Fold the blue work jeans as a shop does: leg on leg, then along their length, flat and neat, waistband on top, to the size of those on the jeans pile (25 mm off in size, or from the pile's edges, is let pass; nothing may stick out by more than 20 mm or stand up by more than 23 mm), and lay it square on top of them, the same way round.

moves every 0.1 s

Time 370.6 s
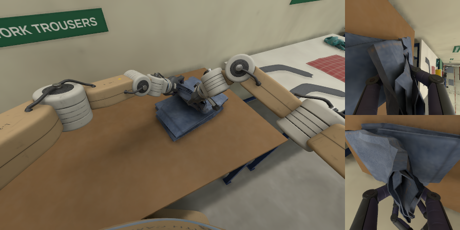C550 R529612366489580559423531444007t500490643i500514646e580566292 L514613389545555570546418534006t500515645i500492643e444560300 E503549

R511498502 L510498501 B496510501
R509498501 L509498500 B497509501
R507498500 L507498500 B497507500
R506498500 L505498500 B497506500
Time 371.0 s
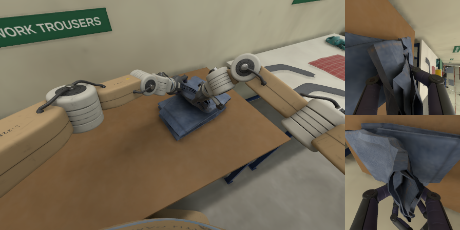C550 R533612367489580559423531444007t500490643i500514646e583565292 L518613391545555570546418534006t500515645i500492643e451560299 E503549

R505498499 L504497498 B498505500
R503498499 L502497497 B498503500
R501497499 L500497498
hold
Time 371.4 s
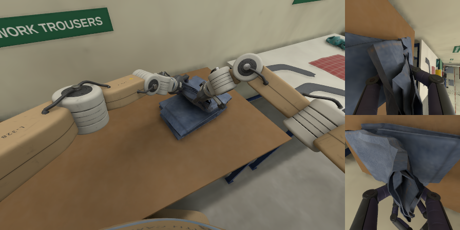C550 R534612368489580559423531444007t500490643i500514646e584565292 L520613391545555570546418534006t500515645i500492643e454560298 E503549

hold
R500498498
hold
hold
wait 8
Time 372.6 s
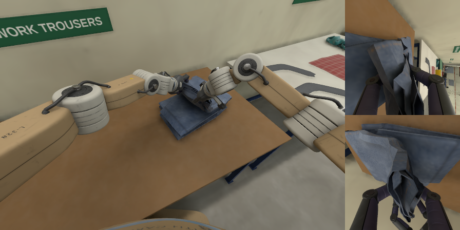C550 R534612367489580559423531444007t500490643i500514646e584565291 L519613391545555570546418534006t500515645i500492643e454560298 E503549

R498500497501500499500 L496499495
R495502496501500498500 L494501494
R493503495501500497500 L493503494
R493505495501500497500 L492504494
